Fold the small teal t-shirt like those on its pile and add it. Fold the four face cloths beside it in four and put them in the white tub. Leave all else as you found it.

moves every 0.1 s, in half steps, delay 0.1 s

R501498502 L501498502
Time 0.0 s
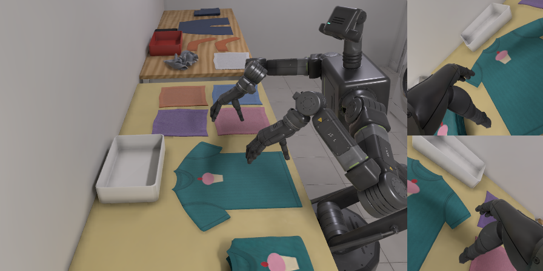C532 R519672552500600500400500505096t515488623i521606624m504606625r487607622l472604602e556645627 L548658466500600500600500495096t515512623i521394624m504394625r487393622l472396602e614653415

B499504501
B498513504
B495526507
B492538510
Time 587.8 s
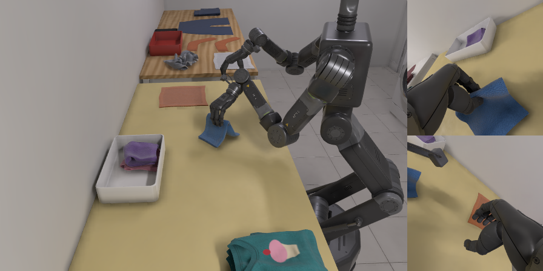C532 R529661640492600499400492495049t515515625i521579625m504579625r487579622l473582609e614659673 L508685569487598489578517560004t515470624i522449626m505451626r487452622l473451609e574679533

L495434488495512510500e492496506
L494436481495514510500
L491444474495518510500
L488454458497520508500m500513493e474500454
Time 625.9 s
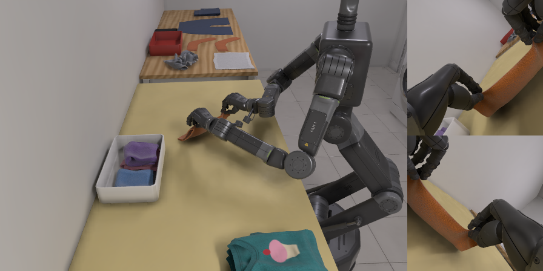C532 R519684590454573550434434535000t515536624i522550626m503548627r487547621l472549609e587667631 L487683560453573550531566432000t519462624i522447626m508450626r487453622l472451609e579675477

R538538462488500489500 L538538462488500489500
R534536466485500486500 L534536466485500486500
R529534472485500486500 L528532471485500486500
R522526479487500488500 L522526479487500488500
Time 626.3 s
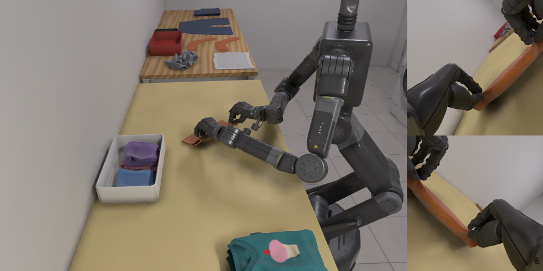C532 R527692582459579544430441540000t515536624i522550626m503548627r487547621l472549609e594673623 L495692552458579544535559427000t519462624i522447626m508450626r487453622l472451609e585673469

R515520484491500492500 L517520486489500491500
R509510492493500495500 L509510492
hold
hold
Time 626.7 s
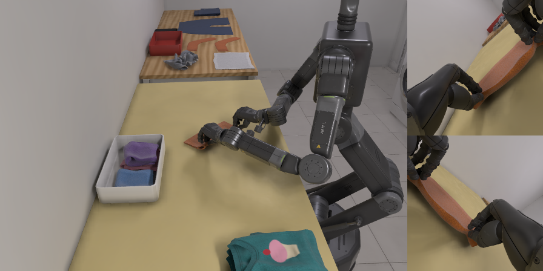C532 R530696578464585539426448544000t515536624i522550625m503548627r487547621l472549609e597675621 L499696548463585538539552423000t519462625i522447626m508450626r487453622l472451609e587671466

hold
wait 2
R498500501 L498498501
hold
hold
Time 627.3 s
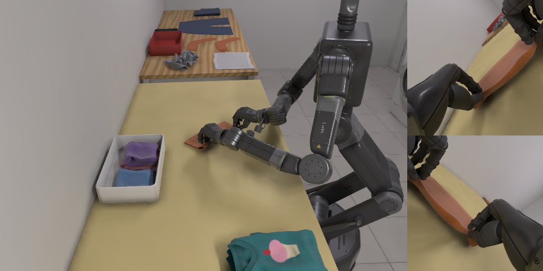C532 R530697578464585538426449544000t515536624i522550625m503548626r487547621l472549609e597675621 L499696548463585539539552423000t519462625i522447626m508450626r487453622l472451609e587671466

hold
R503498500t505534484i496481491m502491494r500502501l500502500 L501498502t501467483i497523489m497511494r500498500l500498500
R503500497t502518493i498499499m501502497r500509501l499509501 L503500497499500498500t498484493i499506497m496499498r500492500l499492501
R506500495t500497499i499512500m500518501r499516501l499519501 L506500495t496505499i500490500m496487499r500482500l499480501
R508500494499500498500t500489500i499517500m499517499r500518500l499518500 L508500494499500498500t496513500i500485499m497482499r500481500l500484500
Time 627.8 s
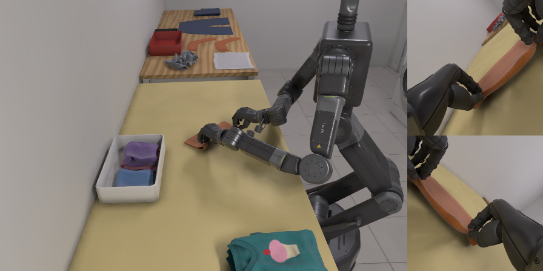C532 R530697577464585538426449544000t515537624i522552626m505552626r487552622l472553610e597675621 L499696548464585538539551423000t518462624i522446626m506449625r487449622l471447610e587671466

R511500491t501485501i499518500m499517499l501513499 L509500492497502497500t496516501i499485499m499482500
R511502491497500497500i499512499m500508498r501508499l501507499 L509502492t498511501i499490499m500490500r500493500l501494499
R509502492t500496501i500504500m500503500 L508502494t500504500i500497499m500497500
R508500494i500499499m500499500 L508502494499500498500t501500500i500501500m500501500
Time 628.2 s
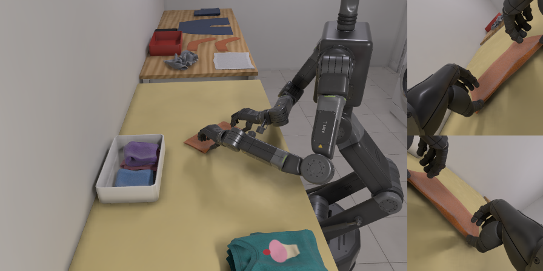C532 R532697575465586537425450545030t515525624i521570625m504570625r487568621l472570609e598676619 L501697546465586538539550422030t514476624i521431625m504430625r487432622l472431609e588670464

R506500495499500498500t500501500i500498500 L506500495i500501500
Rm500499500 L506500498499500498500
R503500500
hold
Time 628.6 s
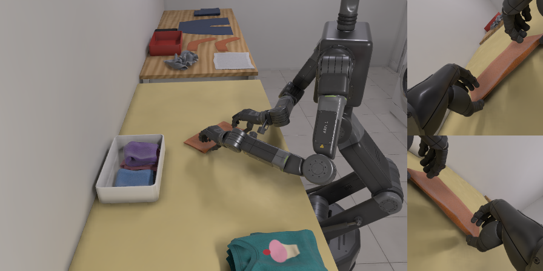C532 R533697574466586537425451545028t515525624i521568625m504569625r488569621l472571609e599676618 L502697544466586537539549422028t515475624i521432625m504431625r487431622l472429609e589669463

hold
hold
R506476498496500495500t500494500i500506500m500506500r500506500l500506500 L502474496495500497500t500506500i500493500m500494500r500494500l501494500
R512452492492498494500t500489500i500511500m500511500r500511500l501510500 L505448488491498492500t500511500i500488500m500488500r500489500l501490500e489484484
R513432491487498490500e494496487 L508432485488496489500t500516500i500483500m500484500r501487500l500483500
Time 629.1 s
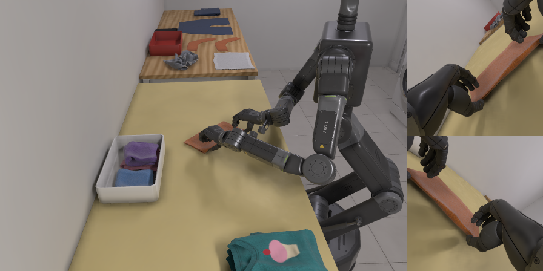C532 R534697574466587537425451545028t515525624i521568625m504569625r488569621l472571609e599676618 L502697544466587537539548422028t515475624i521432625m504431625r487431622l472429609e588669462

R511430498487496488500l500506500e508504482 L511436488488494486500t500516500i500484500m500484500r501486500l500485499
R507434518485488486500e505502506 L510446497490484485500r500489500
R503442537487480488500e491494545 L510460502493474485500i500495500
R498450562488476489500e481484579 L511470507494468487500l500498500
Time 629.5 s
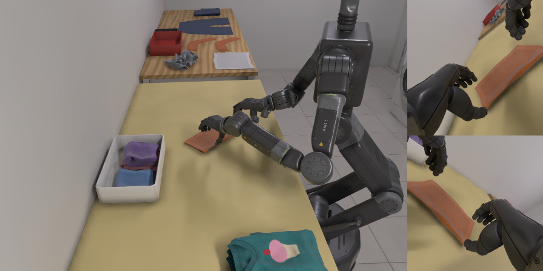C532 R537683573473592527419463546049t515515624i521579625m504579625r488580621l472582609e599676617 L504684541473592528548538421066t515494625i521412625m504412625r488413622l472410609e585665460

R497456579487474488500e491486592 L509474508494466487500
R496460593487474488500e509488597 L509478508495466485500
R496464600487474488500 L506482508495466485500
R495468599490476488500 L504484507495466485500
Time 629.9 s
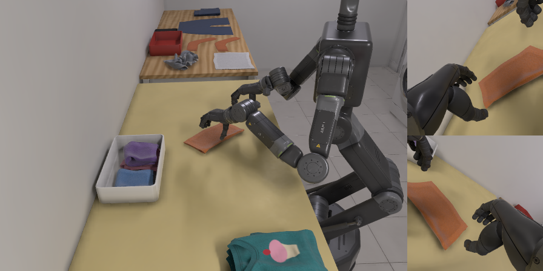C532 R536674587477596514410474534050t515514624i521579625m504579625r488580621l472582609e598674634 L506679542477595518568529433070t515496624i521411625m504411625r487411622l473410609e584670466

R494470597490476488500 L504484507494466487500
R493472593492478491500 L502484509495466488500
R492474589496480493500e526472580 L501482510497464490500
R489476586498482494500 L499484511498464491500
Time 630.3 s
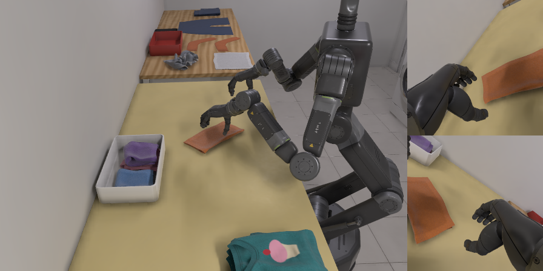C532 R535668606483599504403483519050t515514624i521579625m504579625r488580621l472582609e604671652 L507676543482598511584521450070t515496624i521411625m504411625r487411622l473410609e580674475

R485478587500482494500 L500484513496464493500
R483482588499482493500 L499486514496464493500
R483482588499482493500 L500486516496464493500
R482482584499484496500 L500488516498468494500
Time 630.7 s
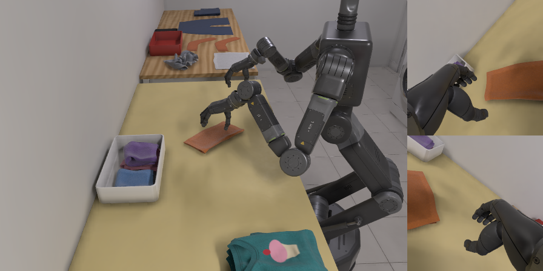C532 R532664623488599501401488507050t515514624i521579625m504579625r488580621l472582609e609664666 L507673545486599505595515473070t515496624i521411625m504411625r487411622l473410609e574677486

R483486572500486497500 L499490514498472494500
R487492556500490497500 L499492511499478496500
R490494540500492497500 L498494507497482497500
R495496522
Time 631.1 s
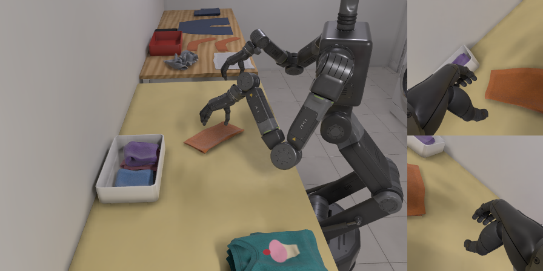C532 R529662637491600500400491497050t515514624i521579625m504579625r488580621l472582609e613659674 L507671547489599501599511493070t515496624i521411625m504411625r487411622l473410609e569678496

hold
R502498499500500500500
hold
hold
hold
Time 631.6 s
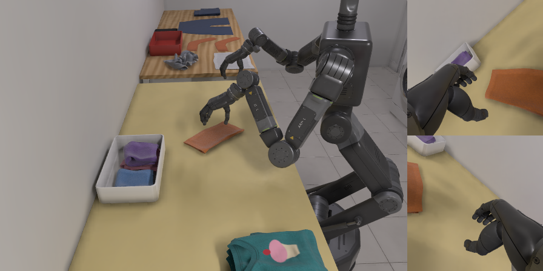C532 R528661640491600499401491495050t515514624i521579625m504579625r488580621l472582609e613658675 L507671548490599500599510497070t515496624i521411625m504411625r487411622l473410609e568678498

hold
R502500496 L500500497
hold
hold
L502498499
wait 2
L499500508502492499500
